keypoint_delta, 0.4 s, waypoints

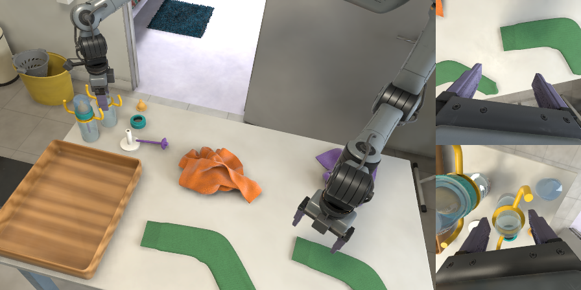R -315 811 877, 0 100 0, -19 0 98, 72. L 302 741 378, 0 100 0, 77 0 -64, 94. Base. Camera 926, 7 76 65, 100 -9 0

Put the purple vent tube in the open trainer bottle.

R511436497488498534507500456 L500500500 B500500500
